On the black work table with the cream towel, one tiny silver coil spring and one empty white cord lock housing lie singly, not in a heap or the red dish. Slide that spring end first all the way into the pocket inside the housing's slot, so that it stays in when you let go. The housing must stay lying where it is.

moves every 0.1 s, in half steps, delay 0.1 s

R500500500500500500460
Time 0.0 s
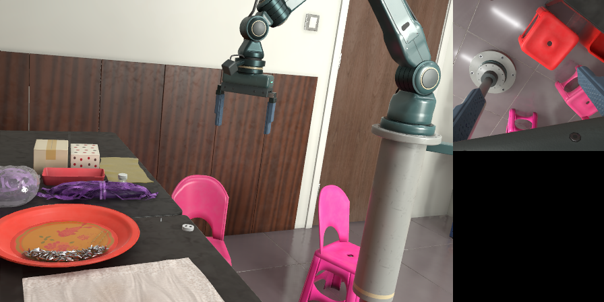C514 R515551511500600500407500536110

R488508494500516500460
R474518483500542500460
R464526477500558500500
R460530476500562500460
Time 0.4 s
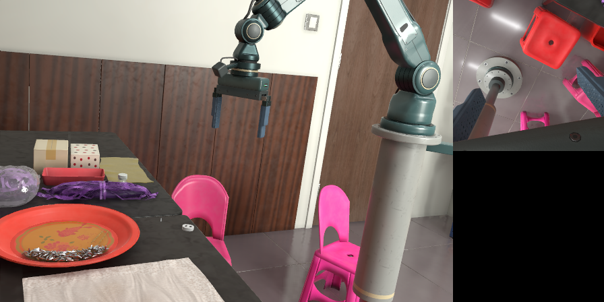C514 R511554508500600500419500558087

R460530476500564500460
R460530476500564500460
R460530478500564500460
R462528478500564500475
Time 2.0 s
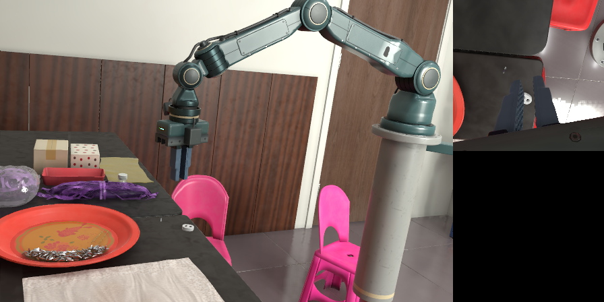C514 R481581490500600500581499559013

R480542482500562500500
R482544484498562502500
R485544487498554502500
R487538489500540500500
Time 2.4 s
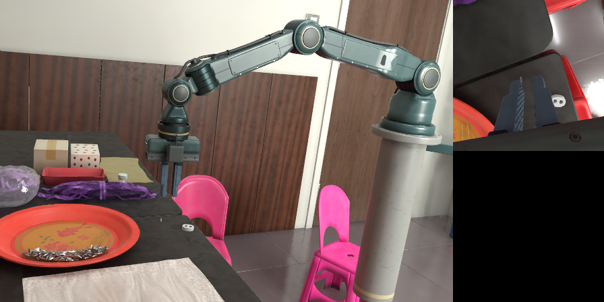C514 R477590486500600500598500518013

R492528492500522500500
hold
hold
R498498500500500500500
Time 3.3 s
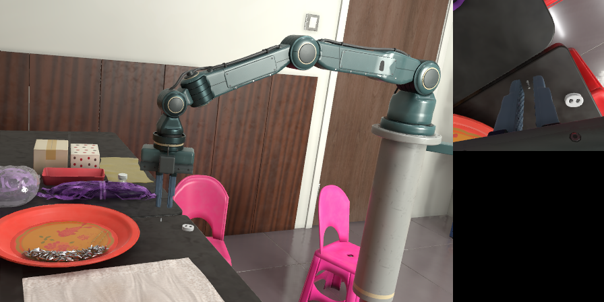C514 R476594486500600500600500508013

R497510497500498500500
R497510497
R500510498500498500500
R500508498
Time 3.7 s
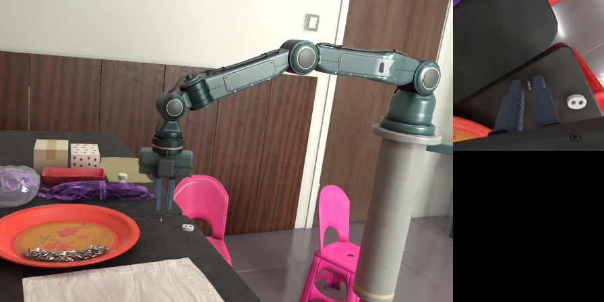C514 R475596485500600500600500510013

R497510497500498500500
R497510497
R498510498
R498508498500498500500
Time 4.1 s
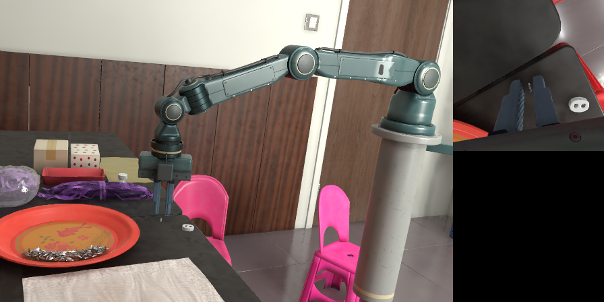C514 R475598484500600500599500511013

R498508498
R500508500
R500506502
R501506504
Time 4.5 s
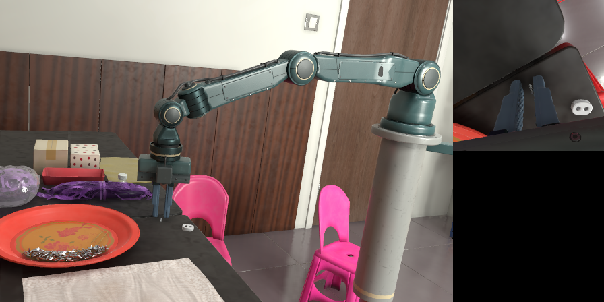C514 R475599484500600500599500511013

R501508504
R501508504
R501506504
R500506502
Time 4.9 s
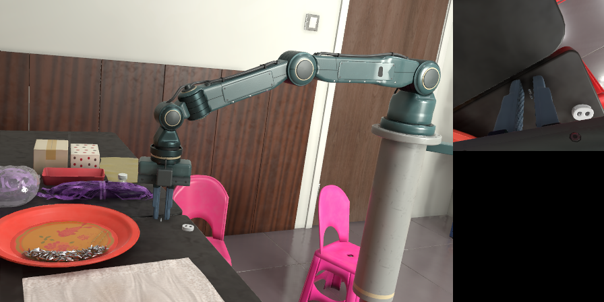C514 R475601485500600500599500511013

R500500500
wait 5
R500500500500500500497
hold
hold
hold
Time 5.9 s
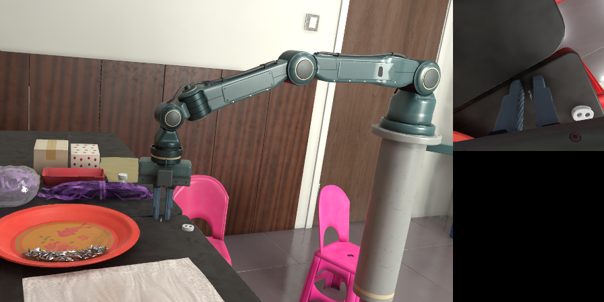C514 R475601485500600500599500511011

R500500500500500500497
hold
R500500500500500500497
hold
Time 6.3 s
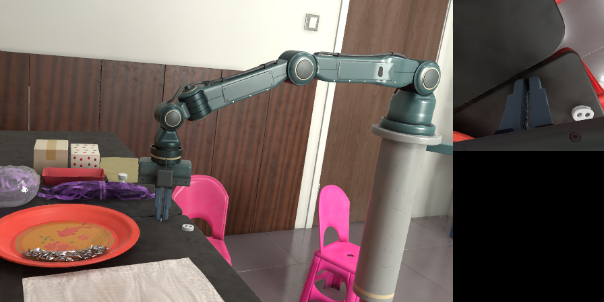C514 R475601485500600500599500511002

hold
R504486499500506500500
R514468499500512500500
R532468497500516500508
R552484494500518500500
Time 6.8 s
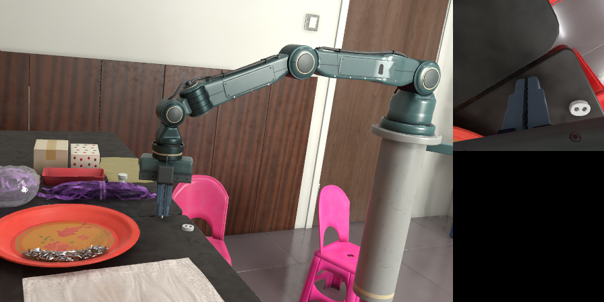C514 R477597485500600500600500506002

R564494494500520500500
R559506491500520500500
R549516489500520500500
R530522489500512500500
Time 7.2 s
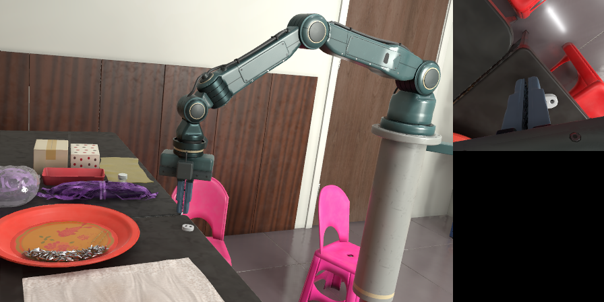C514 R489596483500600500600500491003

R512522491
R503516493
hold
hold
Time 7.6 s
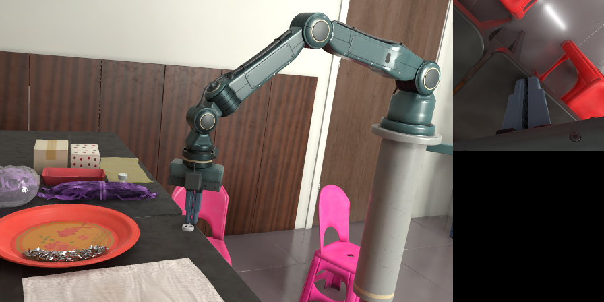C514 R492600482500600500599500488003

R498500498498500500500
R498500498496500499500
R498500498
R499500496
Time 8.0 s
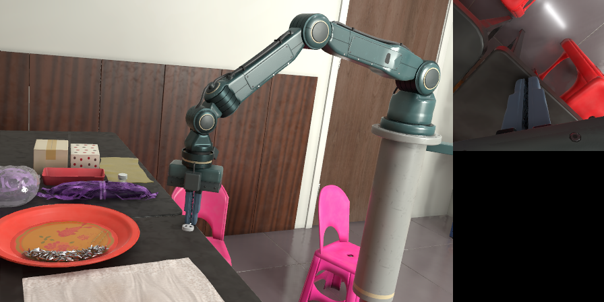C514 R491600481500600498599500488003

R499500494
hold
R500500498
hold
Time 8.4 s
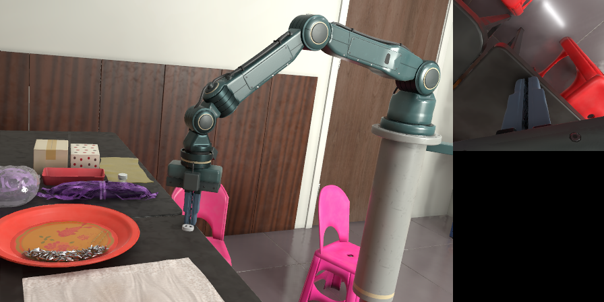C514 R491600480500600498599500488003

hold
R501500496
R501500494
R500500492
R498500492
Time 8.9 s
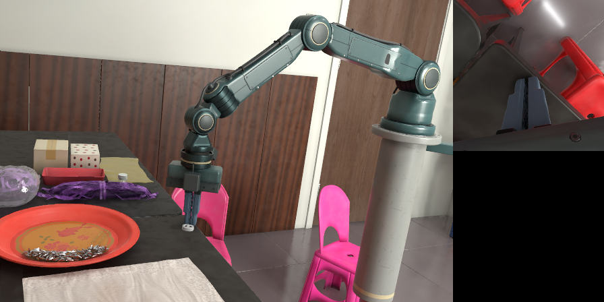C514 R491600479500600498599500488003

hold
hold
hold
hold
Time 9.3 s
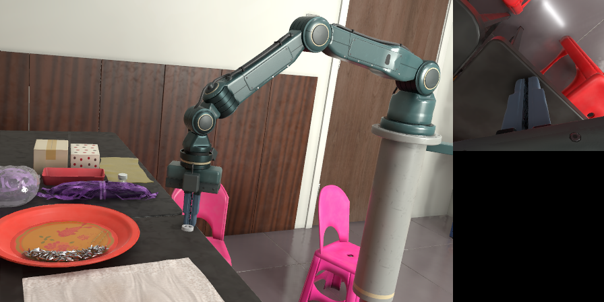C514 R491600479500600498599500488003

hold
R500500500500500502500
hold
R500500500500500502500
hold
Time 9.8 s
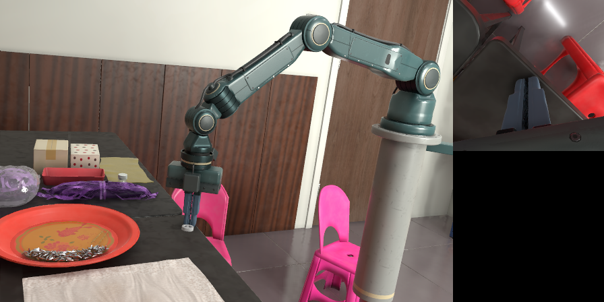C514 R491600479499600498599501488003

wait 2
R500498500500500500510
R500500500500500500507
R500500500
hold
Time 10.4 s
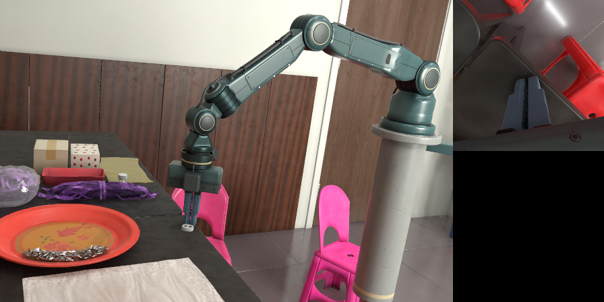C514 R491600479499600498599501488003

hold
hold
hold
hold
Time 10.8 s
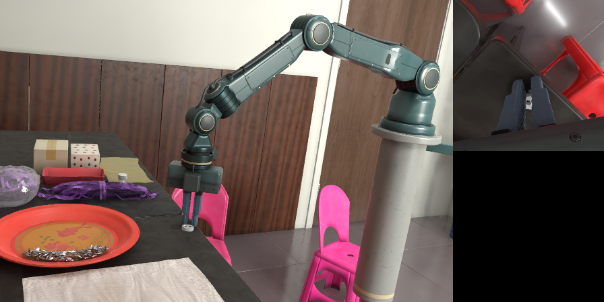C514 R491600479499600498599501488009

hold
hold
R498482502504488499500
R497462505508474500500
R493450504515458501500
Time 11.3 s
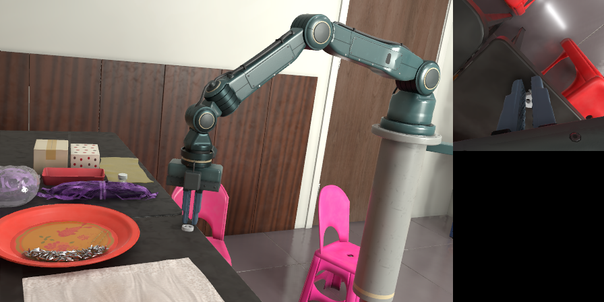C514 R491596479499600501600501496009

R486454501521446501500
R473464492521438503500
R463474484522436505500
R458486479520436508500
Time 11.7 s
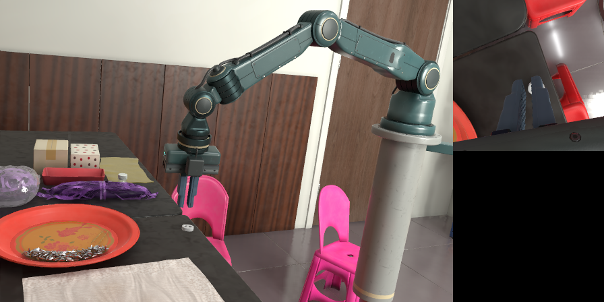C514 R485588478493599514592501539009

R455494475519438510500
R455498473518436514500
R454498471516436517500
R454498471514438517500
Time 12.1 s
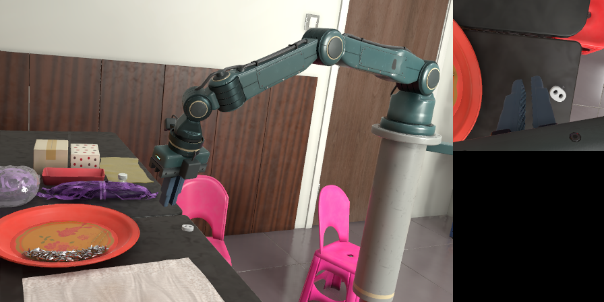C514 R476587472476595519565501576009

R454500471512438518500
R456498471511436520500
R457498473509436521500
R458496471505438521500
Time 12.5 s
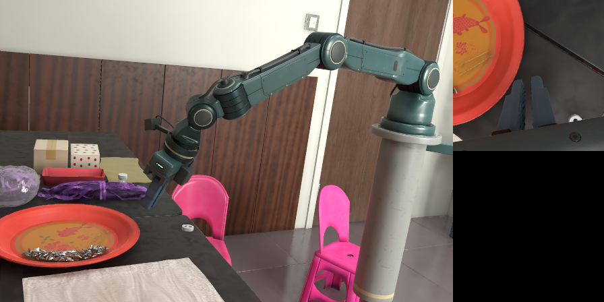C514 R467587466455589511524500597009

R459498472503438522500
R461498472499438521500
R459498472497438521500
R459498472495436522500
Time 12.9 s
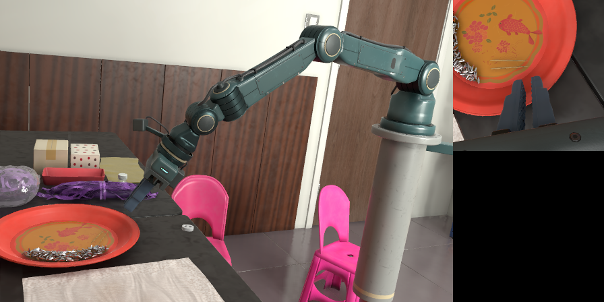C514 R458586460442580487478500598009

R463504474492438520500
R466516479490438519500
R473528481488440517500
R485536489489450513500
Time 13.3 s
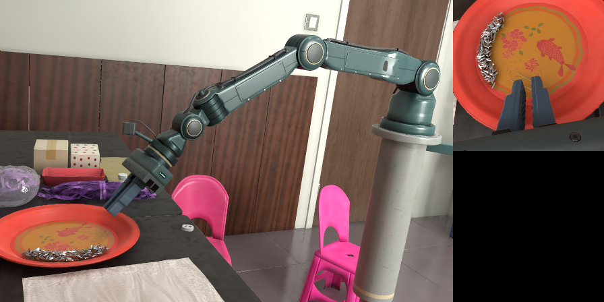C514 R451589455444570456438500578009

R497536497492464510500
R500524500495482505500
hold
hold
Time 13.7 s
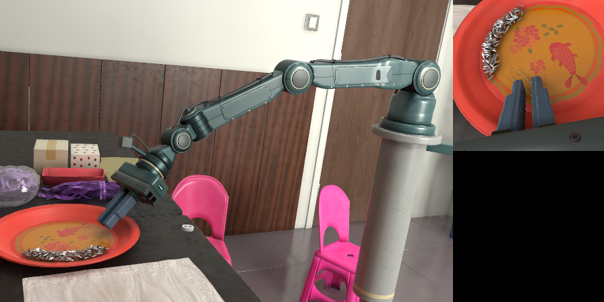C514 R450594455449566444426500567009

hold
R502502500
R502506500
R502508500
R502508500
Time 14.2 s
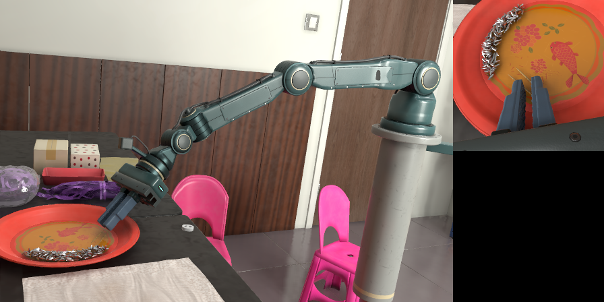C514 R450595455449566444426500567009

R502508500
R502510500
R502510500
R502508500
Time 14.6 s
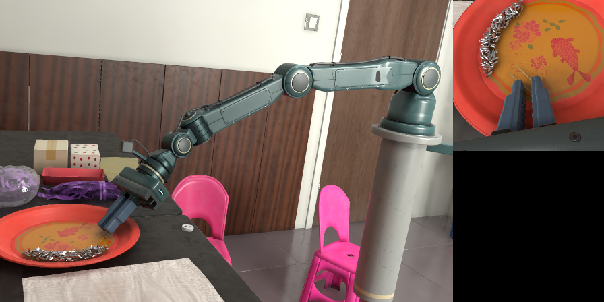C514 R451597454449566444426500567009

R500506500
R500508500
R500508500
R500500500
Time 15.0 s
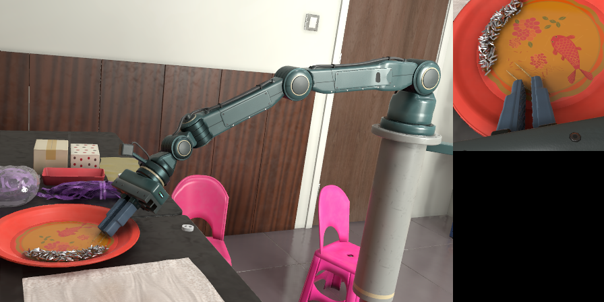C514 R451598454449566444426500567009

hold
hold
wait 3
R504500499500494500500
R506500499500488500500
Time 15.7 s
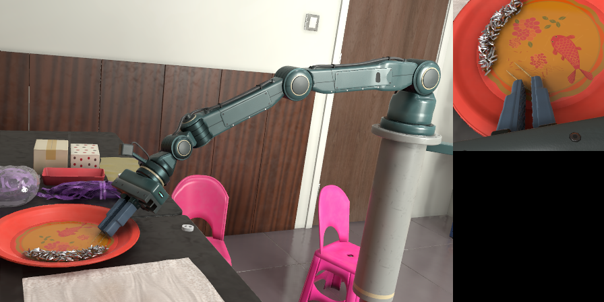C514 R451598454450566444425500566009

R506500499500484500500
R507500496500484500500
R507500496498484500500
R508500498498484500500
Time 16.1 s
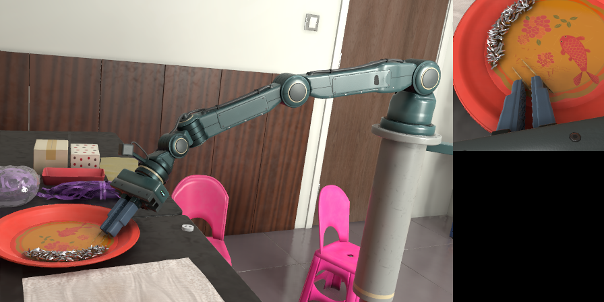C514 R453598454457566438418500557009

R508500500500486500500
R506500499500490500500
hold
R500500500
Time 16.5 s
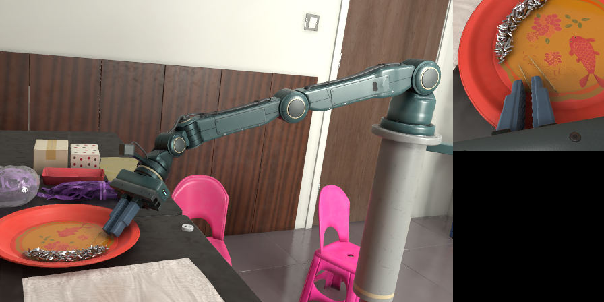C514 R454598453461566435414500551009

hold
hold
R499500504
R498500509
R498500509
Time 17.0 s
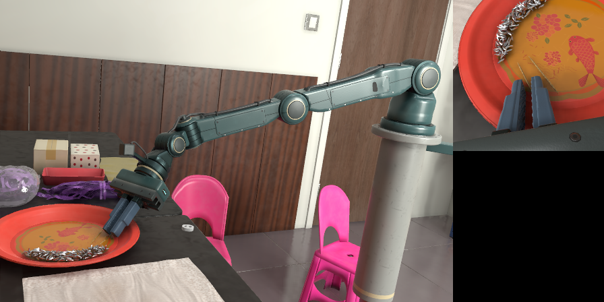C514 R454598454462565435414500551009

R498500502
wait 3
R500502500
hold
R500504500
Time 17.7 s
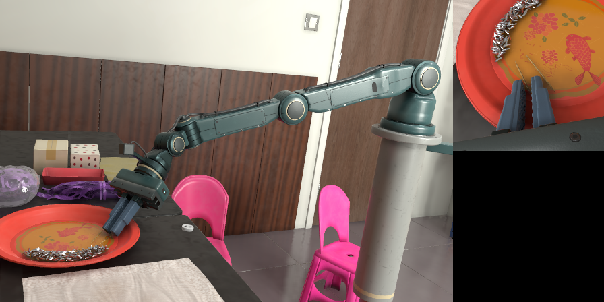C514 R453598455461565435414500551009

R500504500500500500500
R500500500
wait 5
R500500500500500500497
hold
hold
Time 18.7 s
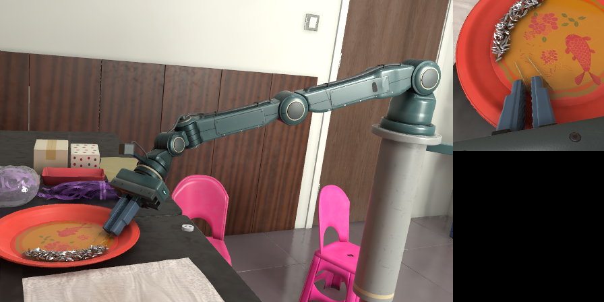C514 R453598455461565435414500551009

hold
R500500500500500500497
hold
hold
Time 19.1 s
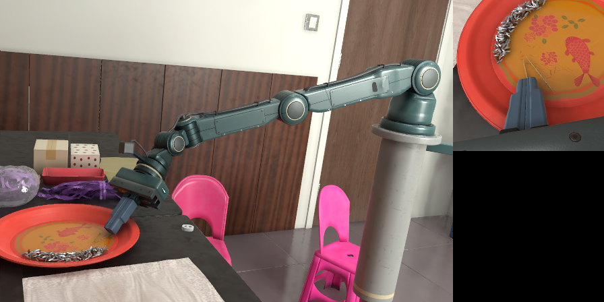C514 R453597455461565435414500551000

hold
hold
hold
hold
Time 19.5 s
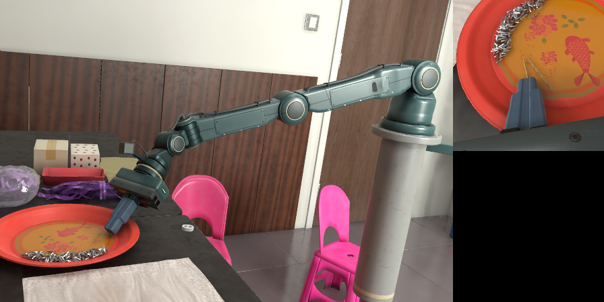C514 R453597455461565435414500551000

hold
hold
R500496500
R500490500500500500510
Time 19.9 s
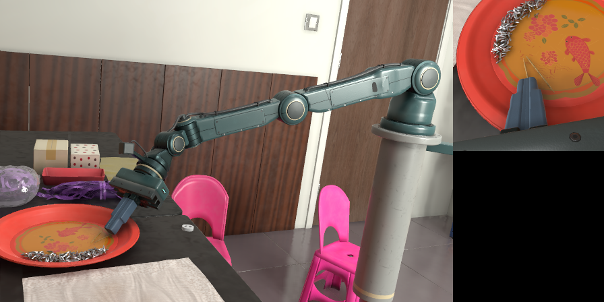C514 R453597455461565435414500551000

R500484500500500500509
R502484500
R502488500
hold
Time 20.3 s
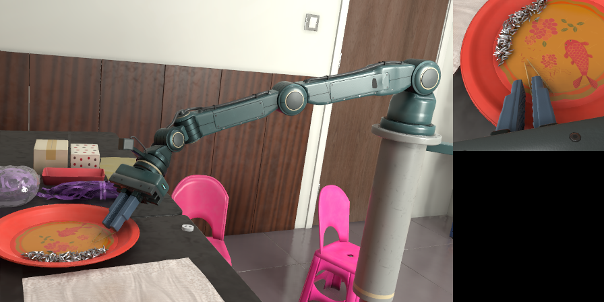C514 R453595455461565435414500551008

hold
hold
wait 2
R498502500498500500500
R498504502497498503500
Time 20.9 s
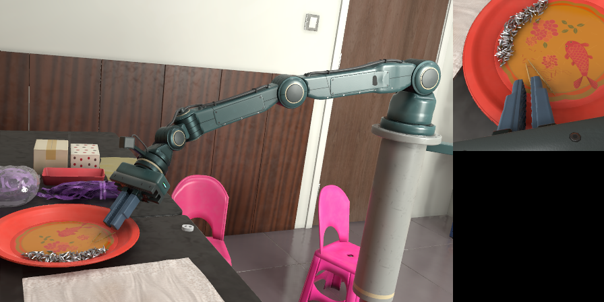C514 R453595455461565435414500551008

R499508504495498503500
R498510502493498504500
R498510502493498504500
R501510504495498503500
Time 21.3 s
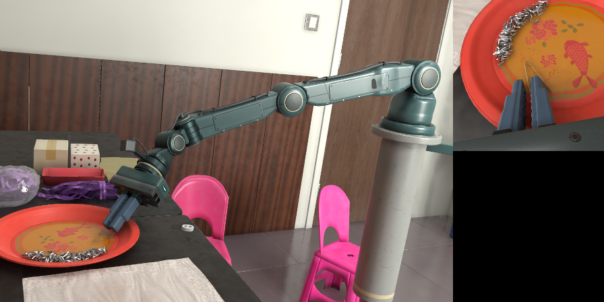C514 R453596455461561431413500549008

R501508504
R500506502
R502506500
R502506500
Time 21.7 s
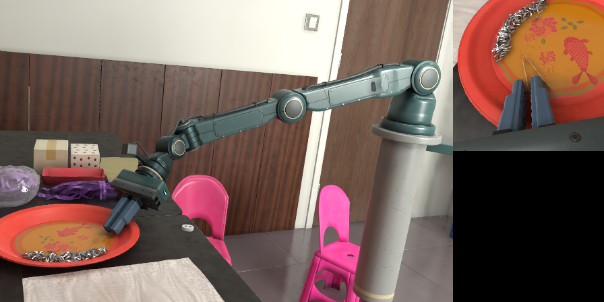C514 R453598456460560430413500549008

R500500500
hold
hold
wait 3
R502500500500500500497
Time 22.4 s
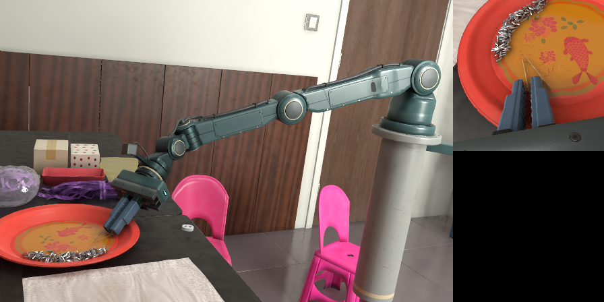C514 R453598456461560430413500549008

hold
hold
R500500500
R500500500500500502497
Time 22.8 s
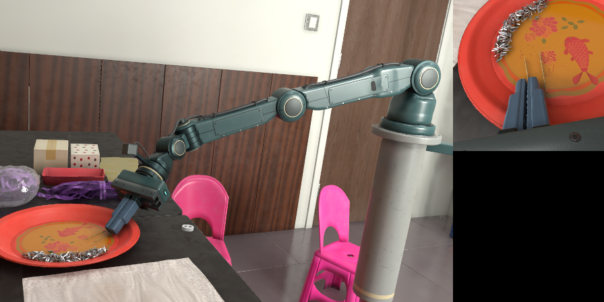C514 R453598456461560430413500549001

hold
hold
hold
hold
R498482500
